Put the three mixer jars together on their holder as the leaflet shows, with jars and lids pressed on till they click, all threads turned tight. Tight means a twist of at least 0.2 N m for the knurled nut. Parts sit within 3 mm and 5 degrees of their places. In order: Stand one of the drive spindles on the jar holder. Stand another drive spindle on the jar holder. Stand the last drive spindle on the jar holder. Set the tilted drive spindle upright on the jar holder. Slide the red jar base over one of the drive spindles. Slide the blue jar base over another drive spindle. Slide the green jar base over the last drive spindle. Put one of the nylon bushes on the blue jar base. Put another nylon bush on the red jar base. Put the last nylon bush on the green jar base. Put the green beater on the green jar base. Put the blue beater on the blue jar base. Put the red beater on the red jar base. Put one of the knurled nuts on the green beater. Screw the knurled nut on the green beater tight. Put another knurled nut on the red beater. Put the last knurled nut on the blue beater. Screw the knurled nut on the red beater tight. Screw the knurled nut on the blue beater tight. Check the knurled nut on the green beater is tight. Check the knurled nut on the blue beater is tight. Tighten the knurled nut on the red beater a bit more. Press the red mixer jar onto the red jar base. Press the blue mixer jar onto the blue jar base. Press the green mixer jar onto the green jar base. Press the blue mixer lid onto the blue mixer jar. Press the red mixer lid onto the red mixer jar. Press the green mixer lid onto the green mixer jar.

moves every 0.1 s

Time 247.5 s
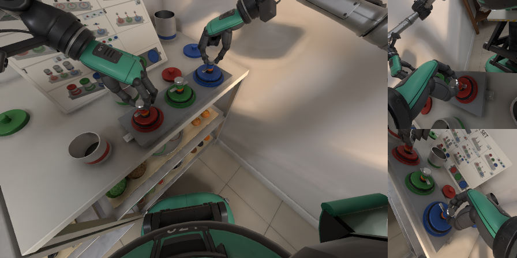C559 R515562353495600502405494529019t513530624i524564626m506563624r490540562l479539555e596525288 L465562303507600498402507520019t516470624i524435625m506436625r490460561l479461555e379526252

R500500498500547501500r500500497l500500498 L501500501500552500500
R500501498501546501500r500500497l500500498 L500500501500550501500r500499497l500500498e533501541
R500501499501545500500 L500501500500549501500
R500501499500547500500e494497505 L501501500501544501500
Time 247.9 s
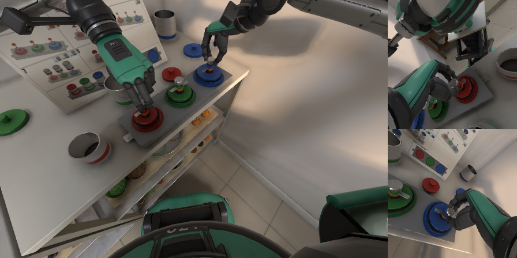C559 R515562352496600506443493582019t514530624i524564626m505563624r490540559l479540553e602519282 L465562303505600494440508580019t516470624i524435625m506436625r490459558l479461553e392527268

R499501499500551500500i498489496r500501498l500501498 L500501500500536501500r500499498l500499499
R499500500501552499500 L500500500500523502500e517496514
R499500500501551499500
R499500500501543499500i499489497r499501499l500501499 Lr499499499l500499499
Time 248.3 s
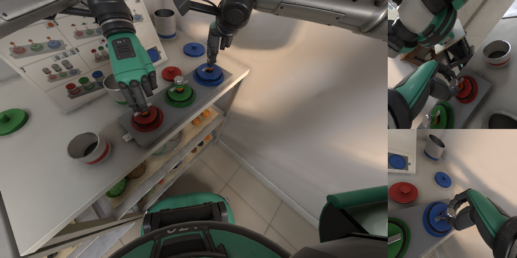C559 R515562352500600507512493599019t514530624i523564625m505562624r490541557l479541551e593517289 L465561303502600493464507593019t516470624i524435625m506436625r490459557l478460552e400526275

R499500500500533499500e471492516
R500500500500520499500
Rm501495499r500502500
R500500500500502499500
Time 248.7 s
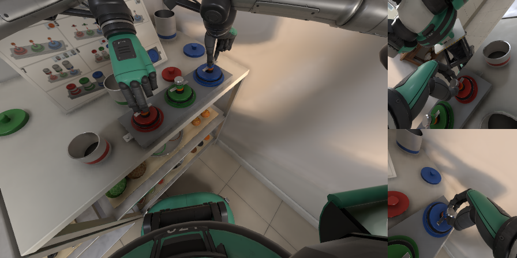C559 R515562352502600507535492593019t514530624i524564625m506562624r490542556l478542551e585516294 L465562303502600493463507593019t515470624i524435625m506436625r490458556l478459551e400526275

hold
Rt504515496i498490497r500501499 Lt500485496i499509498m500506498r500499500l500499500
R500500500500499500500t502507499i499495499m500498499 Lt500493498i500504499m500503499
R501500500500497500500t500499500i500501500m499500500r500499500 L499500500500498500500t500501500i500499500m500499500r500501500l500501500
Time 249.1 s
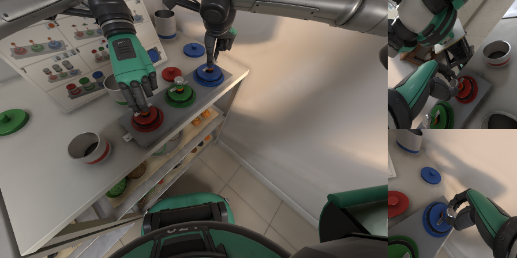C559 R515562352503600507534492594020t514529624i524564625m507563625r490543556l478541551e585516294 L465561303502600493463507593020t515471624i524435625m506436625r490457556l478458551e400526275

Rm500501500 Lr500501500l500501500
R500501500500498500500t500499500i500502500m500502500 Lt501501500i500498500m500499500
R500501500500494500500t500499500i500502500m500503500 L500501500500495500500t501502500i500498500m500498500
R501500500500487500500t500497500i500504500m500504500e512499493 L500500500500487500500t500503500i500497500m500497500
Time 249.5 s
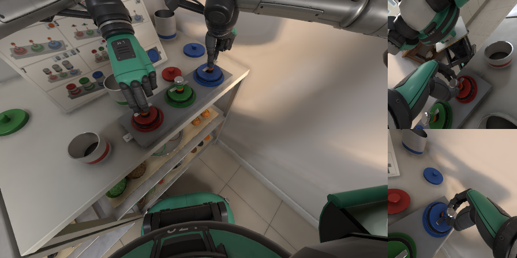C559 R515562352502600507527492596025t514527624i524567625m506565625r490542556l478541551e587516293 L465562303502600493457507590025t516473624i524433625m505433625r490458556l477459551e399526274

R501499499500474500500t500496500 L500499500500476500500t500503500m500497500
R501499499500461500500t500498500i500503500m500503500l500500501 L500499500500464499500r500501502l501500501
R501500499500453500500t501499500m500502500r500499502l500499503 L500500499500456499500t500502500i500499500m500498500r500501506l502502503
R500499500500450500500m500502500r500499506l501497504e527506479 L499499499500453500500m501499500l501501505e466498463
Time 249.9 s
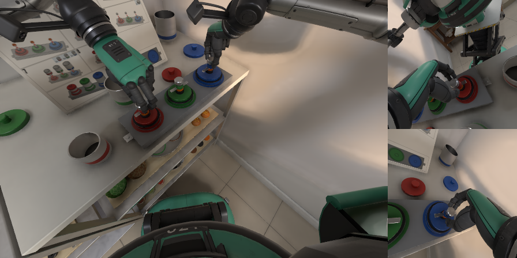C559 R515563352499600507471493595031t514524624i524570626m506569625r490541558l478541553e598519286 L465562303505600496417507555030t515475624i524430625m506430625r490460560l479461553e389528265

R500498501500450501500i499500500r500499505l501498505 L499499499500453500500i500499500l500501503
R500498501500452501500l500499503 L499499499500455499500r500500502l500500502
R500498502500454501500r500500502l500500502 L500499499500457499500r500500502l500500502
R500498502500454501500r500500502l500500502 L500499499500457499500r500500502e482491465
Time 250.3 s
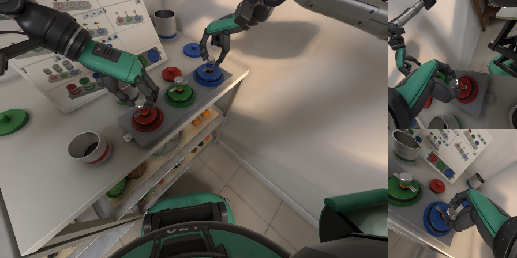C559 R515562352496600504421494561031t515524624i524570625m506570625r490541562l478539556e602521283 L465562303506600499400506501031t515476624i524430625m506430625r490460563l478461556e378526250

R500499502500454501500r500500502l501500502 L500500499500456499500r500500502l501500502
R499499501500452501500r500500502 L500499498501455500500r500500502l501500502
R499500501500449500500r500500502l501500502 L500500498500456500500
R499499501500448500500e454502527 L501499499500462499500l500500501
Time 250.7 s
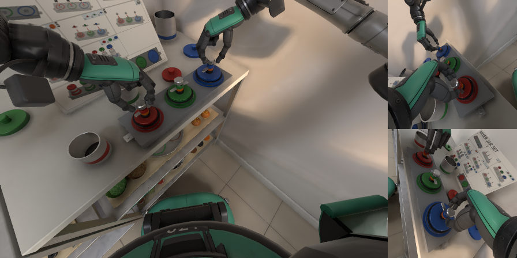C559 R514562353493600499401493487031t515524624i524570625m506570625r490541565l479539559e591526291 L465562303505600504424507435031t515476624i524430625m506430625r490459566l479461559e373523240

R499499501500449500500l500500501 L501499500500470499500l500500501
R499498500500457500500 L500499500500482500500
R499499499500468500500 L500499500500493500500
R500499500500481499500
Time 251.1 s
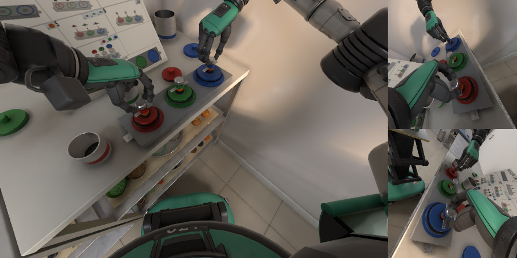C559 R514562353494600495423492437031t515524624i524570625m506570625r490541566l479539560e572525300 L465561303504600506441507420031t515476624i524430625m506430625r490459566l478461560e374522240

L500500500
hold
hold
R500500499501501499500t500501501i500498500m500499501 L500500500500501500500i500502500m500501500
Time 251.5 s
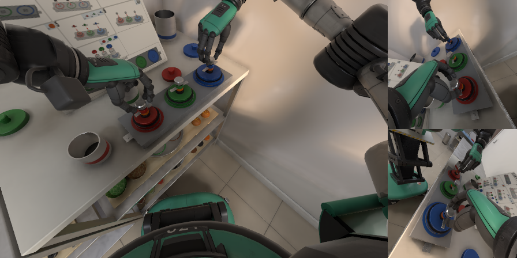C559 R514562353495600495425493434031t515524624i524570625m506570625r490541566l479539560e568525301 L465562303504600506440507420031t515476624i524430625m506430625r490459566l478461560e373522240

R500500499501502499500t500504501i500495500m500494501 L500499499500502500500t500494500i500505500m500504500
Rt500505500i500495500m500496500 L500499499500502500500t500491500i500505500
R500499500500503500500t500506500i500495500m500494500 L500500500500503500500t500497500i500505500m500504500
R500500500500511500500m500498500 L500501500500513500500t500503500m500504500
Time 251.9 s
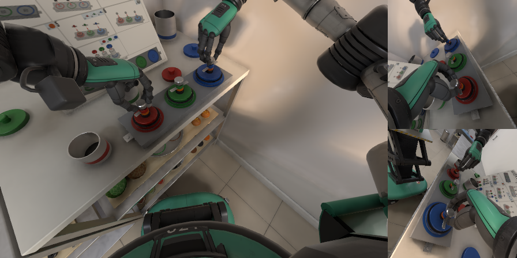C559 R514562353495600496422494438023t514527625i524565626m506565626r490541566l479539560e570525300 L465562303505600506436507423023t515472624i524435626m506435625r490459566l478461560e373522240

R500501499500522500500t501508498i500497499m500496499l500500499e531501491 L500501500500525500500i500501500m500504500
R501501499500532500500t502515495i499494498m500494497r500500497l501500497 L500501501500536500500t500497499i500502499m499500500
R500501499500538501500t503519493i499492497m500492496 L500501501500543500500t500489498i499506499m500502499r500500499l500500498
R500501499501544501500r500500497l501501497 L499500501501549500500t501483496i498509498m500505498r500500497l501500497e510504524
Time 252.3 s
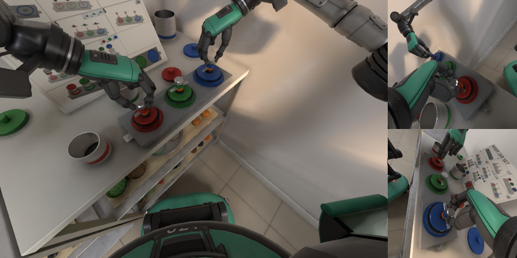C559 R514562353494600499402494481019t514530624i524564625m507563625r490541563l479539557e585526295 L465562303506600502406507468020t516471624i524436626m506436625r490459565l478461558e374524242

R501501499501549500500t503519494i498491497m499491496r500500497l501500497 L499500501501554500500t501482495i498510497m500507497
R501500498500550501500m499491497l500500498e537489474 L500500502501555500500i498511496m500508497r500500497l501499497
R500500498500548501500t504518495r500500497l500500498 L501500501500554500500i499512496r500500497
R500500498500546501500 L500500501500552501500l500500498e531502543
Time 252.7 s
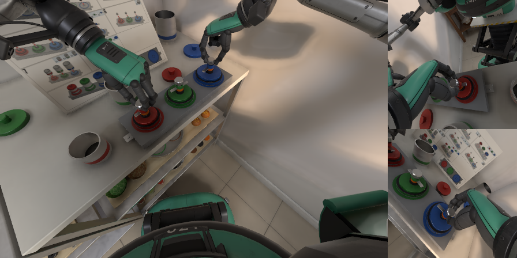C559 R515563352495600504413494550019t514530624i523564625m506563625r490541560l479539554e600522285 L465562303507600497410508544019t516471624i524437625m506437625r490460561l479460555e383527258

R499501499500545501500r500501497l500501498 L500500501500550501500t500483495i498511497r500500497l500500498
R500501499500546500500 L500500501501548501500
R500501499500548500500e491499508 L500500500501541501500i498510497r500499497l500499498e530498528
R499501499500551500500r499501498l500501499 L500500500501532501500
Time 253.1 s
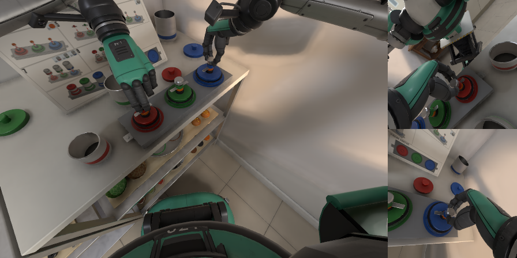C559 R515562352497600506464493593019t514530624i523564625m506563625r490542557l479540552e601519283 L465562303504600494454507589019t516471624i524437626m507437625r490459558l478460553e396527272

R499501500500552499500 L500500500500518501500
R499500500500549499500 Lr500499498l500499499
R499500500500540499500e468494520 L499500500500501501500
R500500500500530499500e473488514
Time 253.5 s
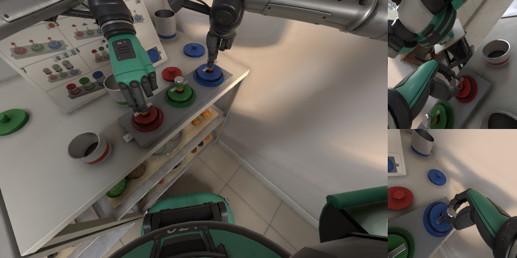C559 R515562352501600507526493596019t515530624i524564625m506563625r490542556l478541551e590517292 L465562303503600493464507593019t515471624i524437625m507437625r490458556l478458551e400526275

R500500500500517498500
hold
hold
R501500500
Rt502514496i499492498m500494497r500501500l500501500 Lt501487497i499508498m499505498r500499500
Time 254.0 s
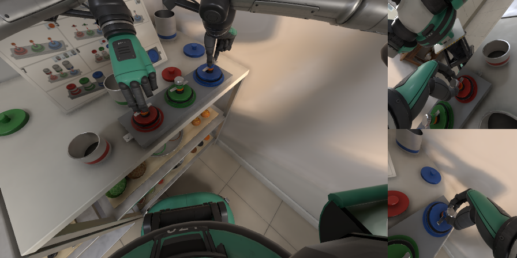C559 R515562352503600507535492593019t515530624i524564625m506563625r490542556l478541551e585515294 L465562303503600493464507593019t515471624i524437625m506437625r490458556l478458551e400526275

R501500500500499500500t500505499i500497499m500498499 L501500499500499500500t500496499i500503499m500502499
R501500500500498500500t500499500i500501500m500501500r500499500l500499500 L501500499500498500500t500501500i500499500m500499500r500501500
Rt500499500i500501500m500501500r500499500l500499500 Lt500501500i500498500r500501500
R500501500500498500500t500499500i499502500m500502500 L500500500500498500500t500501500i499498500m500498500
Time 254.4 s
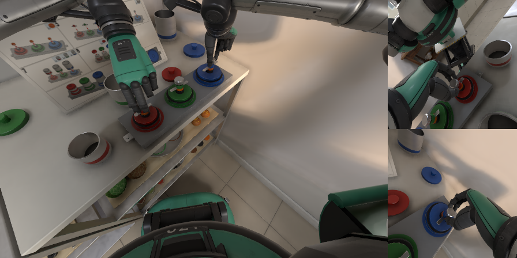C559 R515562352503600507533492594023t515528624i524566625m506564625r490542556l478541551e585515294 L465562303503600493462507592023t515473624i525435626m506436625r490458556l478458551e399526274

R500501500500492500500t500498500i500502500m500502500 L500500500500493500500t500502500i500498500m500498500
R501500500500483500500t500495500i500505500m500505500r500500501l501500501 L500500499500484500500t500505500i500494500m500495500r500500501l500501501
R501499499500470500500t500495500i500504500r500498503l501498503 L500499499500472500500t500503500i500495500m500495500r500502503l500502504e478499482
R501499499500458500500t500497500i500502500r500499506l501499505e533505479 L500499499500461499500t500502500i499497500r500501506l500501503
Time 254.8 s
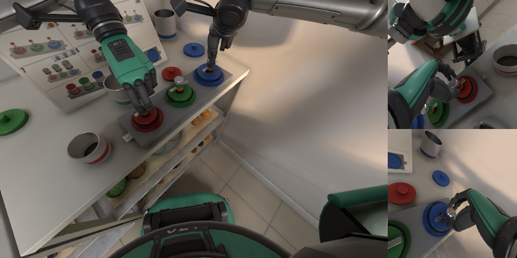C559 R515562352501600507501493600032t515523624i524571625m506569625r490540559l478539553e592516290 L465562303504600494436507577032t515476624i524429626m506430625r490460559l478460554e394526270

R500499499500451501500m500502500r500499504 L500499500500455499500r500501504l501502503
R500498500500449501500r500500503l500500502 L499498500500452499500r500500503l501501504
R500499501500451501500r500500502l500500502 L499498499500453499500r500500502e471495460
R500499501500454501500r500500502 L499499499500456499500r500500502l500499503
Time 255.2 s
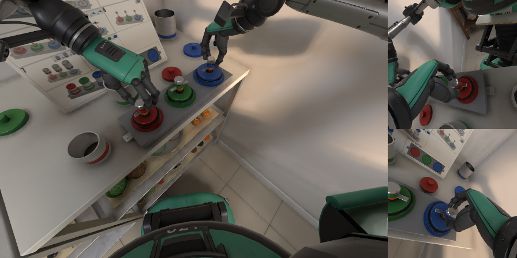C559 R515562352497600506442494581033t515523624i524571625m506571625r490540563l478539557e602519283 L465562303507600498404507527032t515476624i523429626m506429625r490460563l479461558e381526256

R500498501500455501500t500501500r500500502l501500502 L499499499500457499500r500500502l500500502
R500499501500455501500r500500502 L499500499500458499500r500500502
R499499502500454501500r500500502l501500501 L500499499500458500500
R499499502500452501500l500500501 L500499499500456500500r500500501
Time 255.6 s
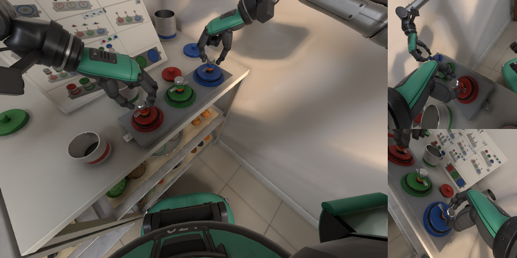C559 R514562352493600502402493521032t515523624i524570625m506571625r490540566l479539559e598524286 L465562303506600503409507458032t515476624i523429626m506429625r490460565l478461560e374524242

R499499501500449501500 L500500499499456499500
R499500501500448500500 L501499499500463499500e499491495
R499500501500450500500 L501499500500473500500
R500499500500459500500 L500499500500485500500
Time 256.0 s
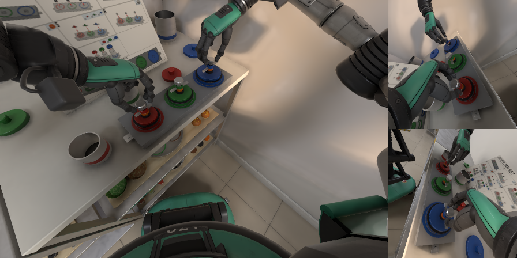C559 R514562353493600496413492451032t515524624i524570625m506571625r490540566l478539559e579527297 L465562303504600506439507421032t515476624i523429626m506429625r490460566l478461560e373521239

R500500500500470499500
R500499500501483499500 L500500500500499500500
hold
hold
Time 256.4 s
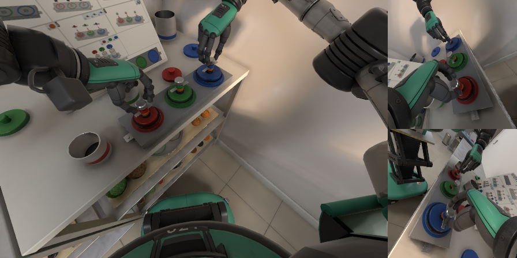C559 R514562353494600495425492434032t515524624i524570625m506571625r490540566l478539559e568526301 L465562303504600506441508420032t515476624i523429626m506429625r490460566l478461560e374521240

hold
R500500500500502499500t500503500i500498500m500498500
Rt500509500i500492500m500492500
R500499499500502499500i500491500m501491500
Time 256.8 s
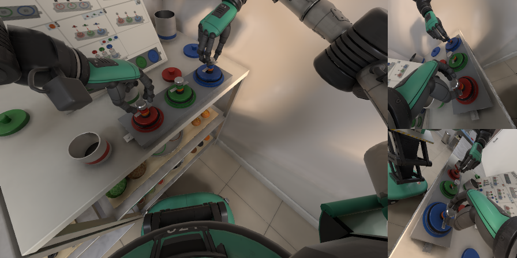C559 R514562353495600495424493435026t515527624i524568625m506568625r490540566l478539559e569525301 L465562303504600506441507420032t515476624i523429626m506429625r490460566l478461560e374521240

Rt501508498i499497499m500497499r500500499l501500499
Rt502517494i499495498m500496497r500500497l501500497
R500500500500501500500t503528489i498490496m499490495
R500499500500511500500t503527489i498487496m499488495r500500497l501500497e516499496
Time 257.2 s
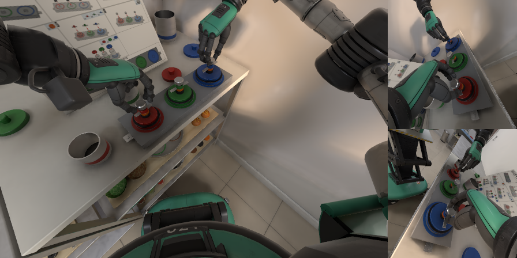C559 R514562353495600495422493438019t515532623i524566625m506565624r490540563l479539557e569525300 L465562303504600506441507420032t515476624i523429626m506429625r490460566l478461560e374521240

R500499499500523500500t503527489i498484495m500486494r500500497 L500499499
R500500499500537500500l500500498
R500500499501546500500r500500497l500500498e553502476
R501500498501551500500l500500498
